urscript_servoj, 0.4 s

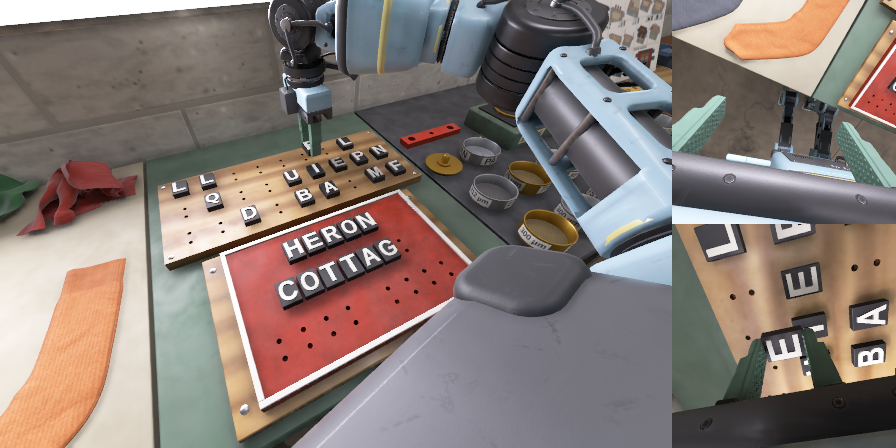R joints 140 39 -103 72 -79 90 -48, 634 -309 871, 1 -1 -100, -98 19 -1, 37. L joints 169 43 -83 103 -47 115 -108, 378 210 1134, 0 0 -100, 0 -100 0, 110. Torso joints 272. Base. Head -38 48. Camera 216 -48 1171, 53 -41 -74, -61 -79 0
servoj([2.4418, 0.6876, -1.7924, 1.2539, -1.3821, 1.5795, -0.8308]) # right
rq_move(170) # right
servoj([2.9492, 0.7573, -1.4514, 1.7996, -0.8204, 2.0114, -1.8868]) # left
rq_move(0) # left
set_torso([0.272])
set_base([0.000, 0.000, 0.0000])
set_head([-0.6618, 0.8382])

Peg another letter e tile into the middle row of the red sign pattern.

servoj([2.5251, 0.9165, -1.8023, 1.7270, -1.3713, 1.5840, -0.5883]) # right
rq_move(193) # right
set_base([0.000, 0.000, -0.0002])
